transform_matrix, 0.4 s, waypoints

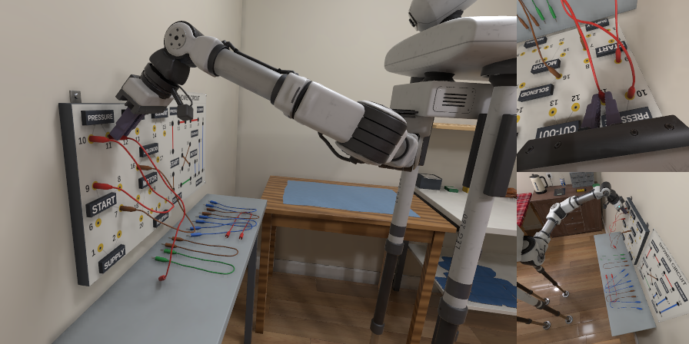R 903 187 1169, 64 -8 -77, 13 99 1, 10. Base. Camera 618 771 1247, 0 -97 -24, -100 -1 6
matrix: -0.759 0.131 0.638 0.903 0.106 0.991 -0.077 0.187 -0.643 0.010 -0.766 1.169; gripper: 0.010
base: 0.000 0.000 0.000

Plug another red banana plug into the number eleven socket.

matrix: -0.739 0.132 0.661 0.919 0.104 0.991 -0.081 0.184 -0.666 0.009 -0.746 1.169; gripper: 0.000
base: 0.000 0.000 0.001
